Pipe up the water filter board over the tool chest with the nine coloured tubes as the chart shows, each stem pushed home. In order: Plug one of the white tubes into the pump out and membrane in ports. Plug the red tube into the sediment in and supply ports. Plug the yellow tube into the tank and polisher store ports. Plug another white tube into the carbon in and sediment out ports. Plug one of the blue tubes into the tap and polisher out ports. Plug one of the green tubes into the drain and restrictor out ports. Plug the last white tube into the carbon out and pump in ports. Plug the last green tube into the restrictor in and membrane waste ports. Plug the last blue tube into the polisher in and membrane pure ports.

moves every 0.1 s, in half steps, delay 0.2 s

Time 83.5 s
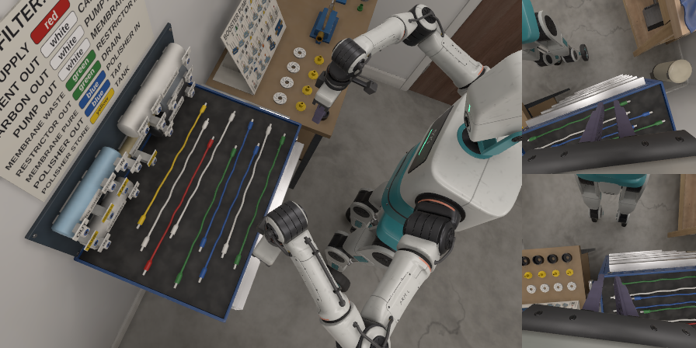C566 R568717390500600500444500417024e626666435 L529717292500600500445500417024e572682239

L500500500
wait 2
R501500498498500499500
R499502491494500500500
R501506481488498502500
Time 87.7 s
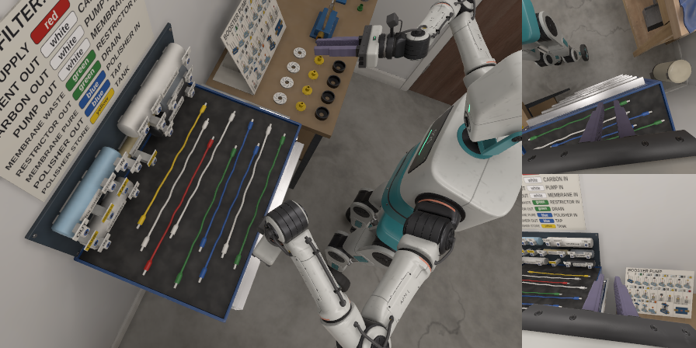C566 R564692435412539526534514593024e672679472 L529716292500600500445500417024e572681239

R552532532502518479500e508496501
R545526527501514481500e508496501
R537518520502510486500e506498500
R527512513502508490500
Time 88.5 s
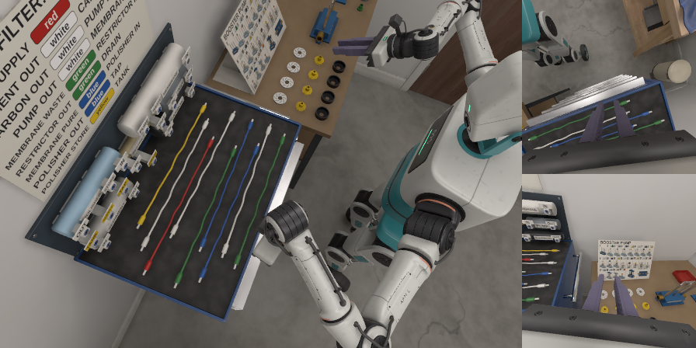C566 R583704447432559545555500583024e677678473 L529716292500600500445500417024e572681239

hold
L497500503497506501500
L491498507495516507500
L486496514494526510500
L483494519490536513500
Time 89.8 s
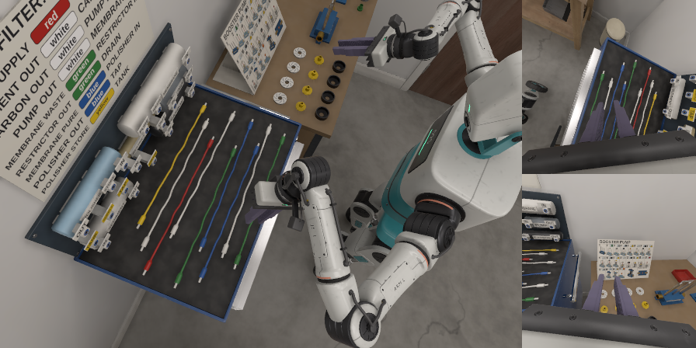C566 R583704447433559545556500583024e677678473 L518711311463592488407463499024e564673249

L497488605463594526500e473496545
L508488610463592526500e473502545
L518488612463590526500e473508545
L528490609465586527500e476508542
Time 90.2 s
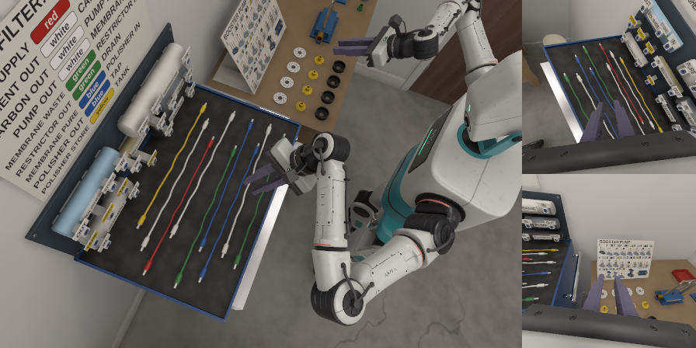C566 R583704447433559545556500583024e677678473 L517709333441581499441458569024e557672259

L535492603469582528500e481510540
L542492596471574529500e481514540
L544492586476566527500e485516537
L545492575481558525500e488518530
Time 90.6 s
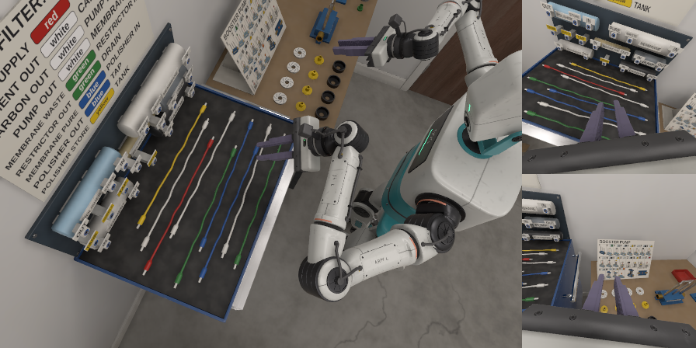C566 R583704447433559545556500583024e677678473 L523706357431569521504475597024e552673270

L540492560484548522500e490516524
L535494547488536519500e492510520
L527496533492526514500e496506516
L519496523495518507500e497506507
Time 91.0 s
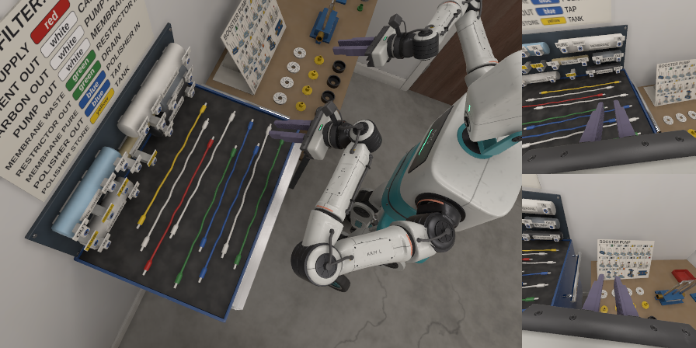C566 R583704447433559545556500583024e677678473 L533705372431561540546494589024e549677278

hold
L502500501500502500500
hold
hold
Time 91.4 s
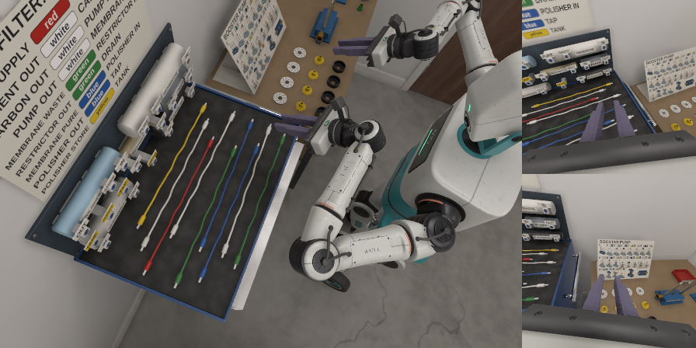C566 R583704447433559545556500583024e677678473 L536704376433559545556500583024e548678280

hold
B500500502
B500500508
L498500499 B500500516
B500500523
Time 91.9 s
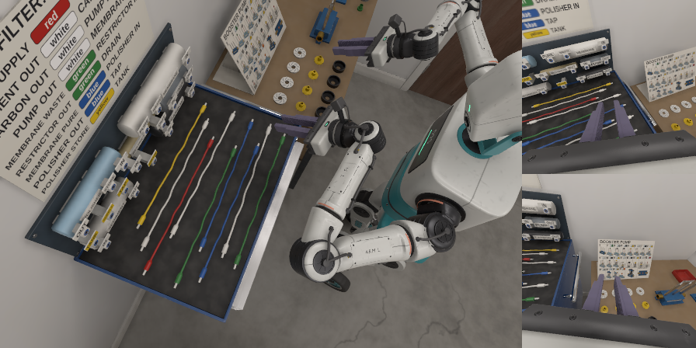C566 R583704447433559545555500583024e676678473 L536704376433559545555500583024e548678280

R499500497 B500500531
L501500498 B500500538
B500500545
R498500499 B500500551
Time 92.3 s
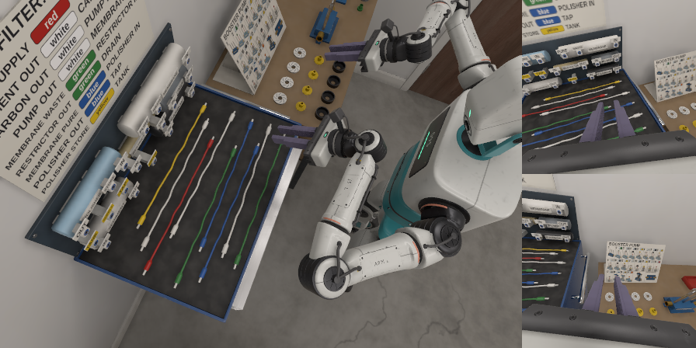C566 R574704439429559539548500588024e667678473 L533704365429559539548500588024e553678271

B500500557
L498500499 B500500562
L499500497 B500500567
L501500498500498500500 B500500571
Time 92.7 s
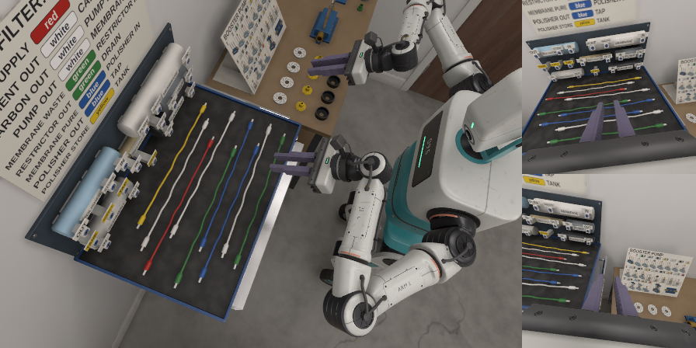C566 R559704423424559527533500594024e646678472 L531704342424559527533500594024e565678254

B500500574
L500500500 B500500577
R501498498 B500500579
B500500580
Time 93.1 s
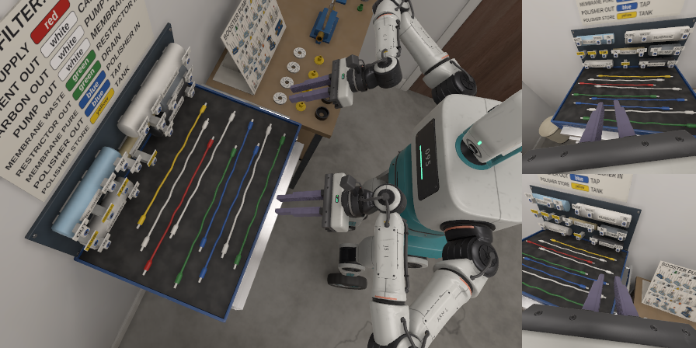C566 R543704397420559509511500599024e618678464 L534704312420559509511500599024e586678234

B500500581
R500500500 B500500581
B500500579
B500500577
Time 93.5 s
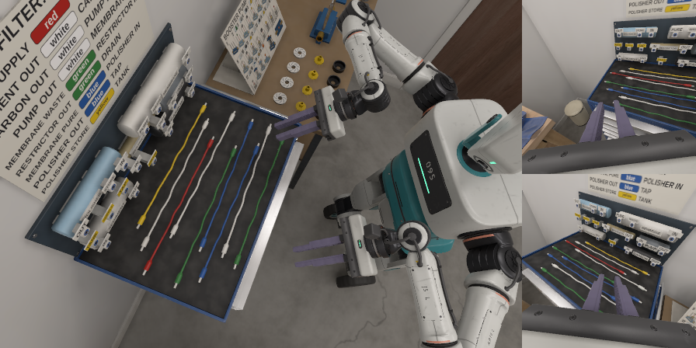C566 R533704364420559489486500599024e589677448 L545704280420559489485500599024e615678218

B500500575
B500500572
B500500569
B500500564
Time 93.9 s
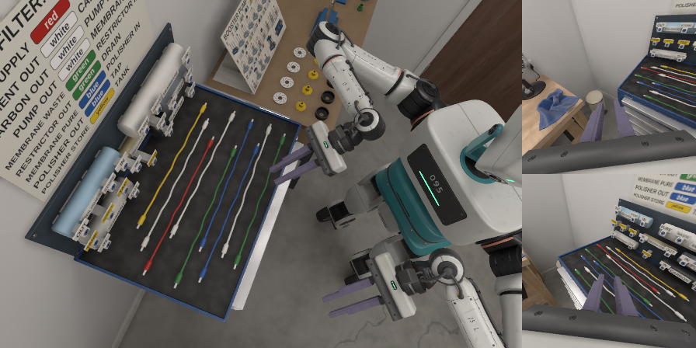C566 R531704332425559470463500593024e565677426 L563704253425559470462499593024e646678209

B500500558
R499500502 B500500553
L499500502 B500500547
B500500540
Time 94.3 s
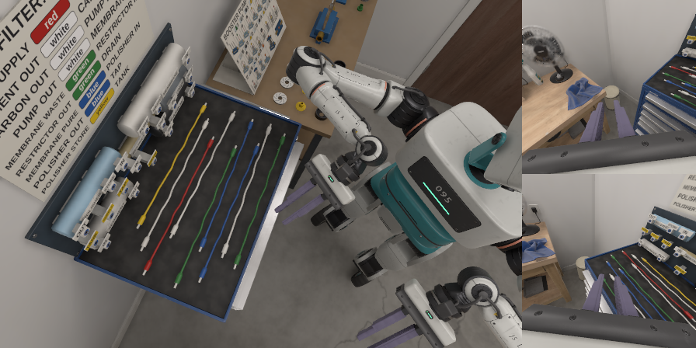C566 R536704306432559456446500584024e550677404 L582704235432559456445499584024e673678207

R499500502 B500500533
B500500526
L497500501 B500500518
B500500511
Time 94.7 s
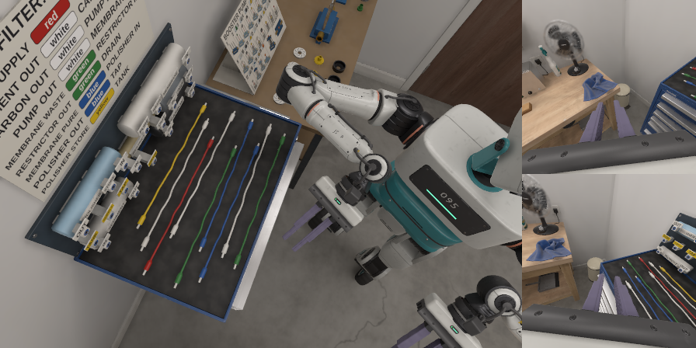C566 R541704291438559448436500577024e543678389 L595704226438559448436499577024e689678209

R499500502 B502500504
L500500500498502499500 B510500500
B523500499
B536500500
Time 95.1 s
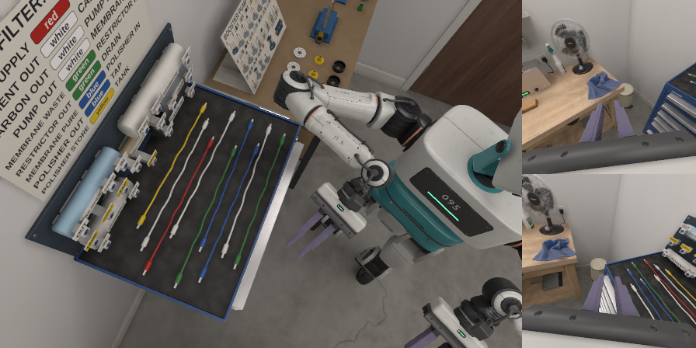C566 R542704287439559447434500575024e541678384 L598704223439559446434500575024e694678210

B547500500
B555500500
B559500501
B558500501
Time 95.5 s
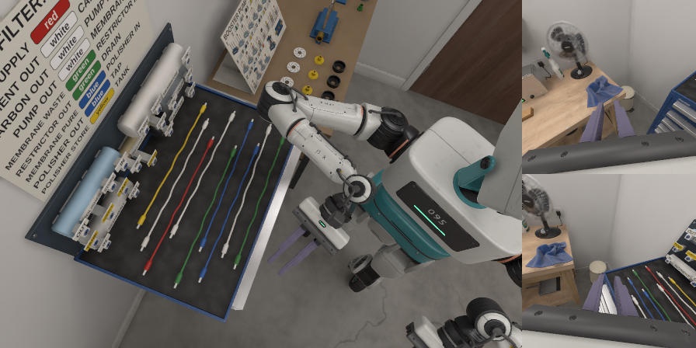C566 R529704276439559447434500575024e530678375 L585704212439559447434500575024e683678201

B553500500
B545500500
B535500500
B522500500
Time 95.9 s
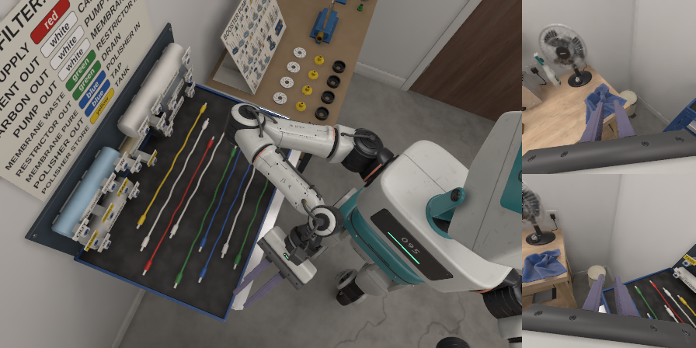C566 R509704259439559447434500575024e511678358 L566704195439559447434500575024e664678184

R503498503 B509500500
B501500496
B499500487
B501500478
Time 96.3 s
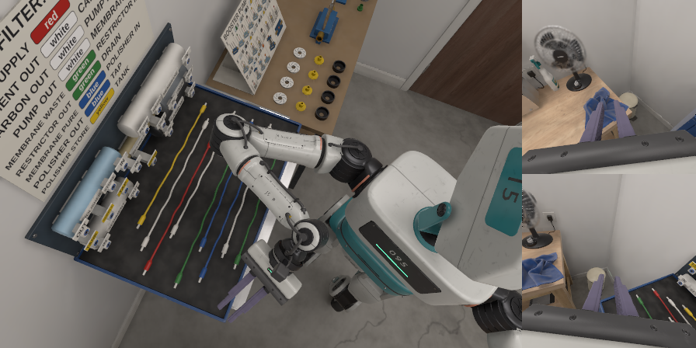C566 R503704253439559447434500575024e502678350 L559704190439559447434500575024e656678176

L496502500 B503500469
R497502501 B505500461
B505500454
R499500502 B506500447
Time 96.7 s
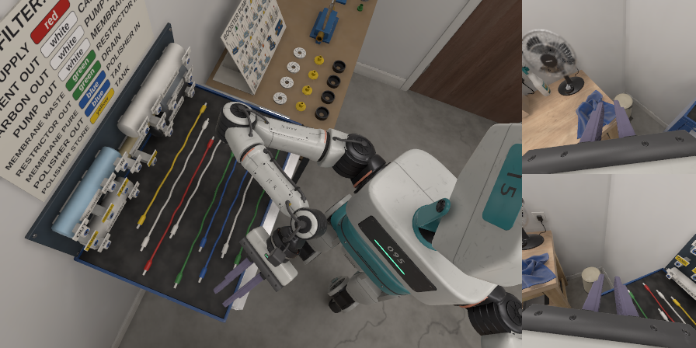C566 R499704263435559452440500580024e505678358 L550704195435559452440500580024e647678175

L499500502 B506500440
B506499434
B507499430
L499498502 B507500426
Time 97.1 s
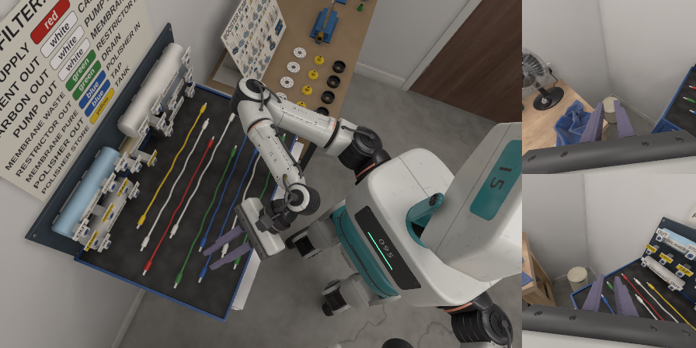C566 R491704285428559463455500589024e513678376 L530704209428559463455500589024e623678172

R500500500 B507500423
B507499422
B508499421
R499500502 B508500421
